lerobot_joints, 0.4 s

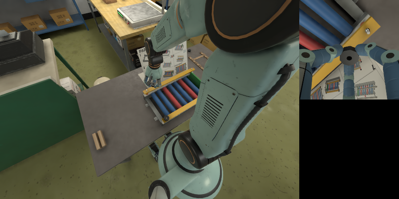R joints 8 4 122 2 45 -20, 358 -46 148, 0 1 -100, 98 20 1, 24, tips 0 -19 146, 17 10 146, -18 10 146. Torso joints 264. Base. Head -31 60. Camera 30 176 645, 43 -26 -87, -51 -86 0
{"j1.pos": 7.6, "j2.pos": 3.8, "j3.pos": 122.4, "j4.pos": 2.2, "j5.pos": 45.2, "j6.pos": -20.4, "grip.pos": 17, "thumb_x.pos": 0.0, "thumb_y.pos": -19.2, "thumb_z.pos": 145.6, "index_x.pos": 16.9, "index_y.pos": 9.7, "index_z.pos": 146.0, "middle_x.pos": -18.1, "middle_y.pos": 10.1, "middle_z.pos": 146.1, "t1.pos": 263.6, "forward.pos": 0.0, "left.pos": 0.0, "turn_left.pos": 0.0, "pan.pos": -30.9, "tilt.pos": 60.1}

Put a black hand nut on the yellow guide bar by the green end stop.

{"j1.pos": 22.7, "j2.pos": -0.1, "j3.pos": 127.7, "j4.pos": 4.7, "j5.pos": 45.2, "j6.pos": -58.3, "grip.pos": 6, "thumb_x.pos": 0.0, "thumb_y.pos": -3.6, "thumb_z.pos": 137.6, "index_x.pos": -3.9, "index_y.pos": -0.7, "index_z.pos": 134.8, "middle_x.pos": 2.7, "middle_y.pos": -2.3, "middle_z.pos": 133.7, "t1.pos": 263.6, "forward.pos": -0.1, "left.pos": 0.0, "turn_left.pos": 0.0, "pan.pos": -30.8, "tilt.pos": 60.1}
